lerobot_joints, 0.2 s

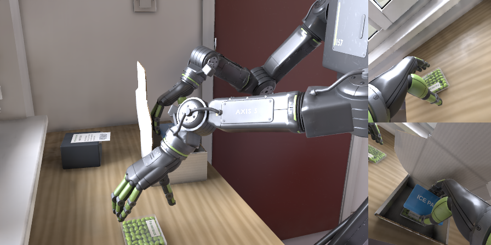R joints 37 15 -35 94 21 -80 31, 558 -74 123, -1 11 -99, 99 14 0, 71, tips 15 3 124, 21 89 125, 4 90 125, -13 90 122, -27 86 109. L joints 61 36 -76 72 41 -52 60, 634 231 63, 1 -10 -99, -98 -20 1, 96, tips 15 9 124, 21 -102 125, 4 -102 125, -13 -103 122, -28 -100 105. Torso joints 446. Base. Camera 614 893 458, -9 -95 -31, -100 9 -1
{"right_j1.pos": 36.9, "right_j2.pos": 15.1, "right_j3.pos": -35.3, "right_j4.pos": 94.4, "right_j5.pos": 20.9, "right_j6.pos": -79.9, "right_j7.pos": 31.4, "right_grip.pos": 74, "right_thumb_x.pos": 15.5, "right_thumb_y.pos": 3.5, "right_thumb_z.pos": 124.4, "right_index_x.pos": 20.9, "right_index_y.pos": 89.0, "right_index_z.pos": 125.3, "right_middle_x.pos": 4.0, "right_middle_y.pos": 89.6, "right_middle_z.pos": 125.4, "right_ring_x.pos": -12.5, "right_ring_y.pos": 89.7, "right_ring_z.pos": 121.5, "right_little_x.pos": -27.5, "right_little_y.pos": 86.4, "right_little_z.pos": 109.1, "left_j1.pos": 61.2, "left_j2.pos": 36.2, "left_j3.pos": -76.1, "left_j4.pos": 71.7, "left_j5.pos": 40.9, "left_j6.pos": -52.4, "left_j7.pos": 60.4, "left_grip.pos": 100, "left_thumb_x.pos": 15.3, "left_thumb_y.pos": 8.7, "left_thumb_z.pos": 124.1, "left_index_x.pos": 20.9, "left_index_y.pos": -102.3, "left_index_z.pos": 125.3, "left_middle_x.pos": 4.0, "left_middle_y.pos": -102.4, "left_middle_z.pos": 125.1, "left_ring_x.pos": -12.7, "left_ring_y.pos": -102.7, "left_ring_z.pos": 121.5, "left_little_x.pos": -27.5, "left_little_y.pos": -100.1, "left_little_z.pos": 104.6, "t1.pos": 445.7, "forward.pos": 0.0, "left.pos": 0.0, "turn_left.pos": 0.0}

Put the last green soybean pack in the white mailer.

{"right_j1.pos": 36.9, "right_j2.pos": 15.1, "right_j3.pos": -35.2, "right_j4.pos": 94.5, "right_j5.pos": 20.9, "right_j6.pos": -80.0, "right_j7.pos": 31.4, "right_grip.pos": 59, "right_thumb_x.pos": 16.4, "right_thumb_y.pos": 14.4, "right_thumb_z.pos": 124.4, "right_index_x.pos": 20.8, "right_index_y.pos": 81.9, "right_index_z.pos": 125.5, "right_middle_x.pos": 4.0, "right_middle_y.pos": 86.3, "right_middle_z.pos": 125.3, "right_ring_x.pos": -12.5, "right_ring_y.pos": 88.7, "right_ring_z.pos": 121.6, "right_little_x.pos": -27.5, "right_little_y.pos": 87.3, "right_little_z.pos": 109.1, "left_j1.pos": 61.2, "left_j2.pos": 35.2, "left_j3.pos": -75.8, "left_j4.pos": 67.3, "left_j5.pos": 42.0, "left_j6.pos": -49.9, "left_j7.pos": 57.6, "left_grip.pos": 100, "left_thumb_x.pos": 15.3, "left_thumb_y.pos": 8.6, "left_thumb_z.pos": 124.4, "left_index_x.pos": 20.8, "left_index_y.pos": -101.7, "left_index_z.pos": 125.3, "left_middle_x.pos": 4.0, "left_middle_y.pos": -102.6, "left_middle_z.pos": 125.1, "left_ring_x.pos": -12.6, "left_ring_y.pos": -102.5, "left_ring_z.pos": 121.4, "left_little_x.pos": -27.8, "left_little_y.pos": -101.5, "left_little_z.pos": 103.8, "t1.pos": 445.7, "forward.pos": 0.0, "left.pos": 0.0, "turn_left.pos": 0.0}
